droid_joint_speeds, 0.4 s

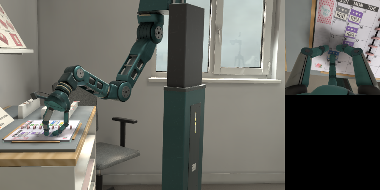R joints -81 32 84 9 -70 149, 183 559 900, 22 17 -96, 30 -95 -10, 23, tips 0 -21 152, 18 10 153, -16 9 150. Torso joints 665. Base. Camera -799 1478 1205, 52 -84 -12, -85 -53 2

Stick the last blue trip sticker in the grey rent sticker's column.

[0.02, -0.01, 0.10, 0.01, -0.09, 0.00, 0.82, 0.000, 0.000, 0.000, 0.000, 0.000, 0.000, -0.004, 0.003, 0.004, 0.000, 0.000, 0.000, 0.000]
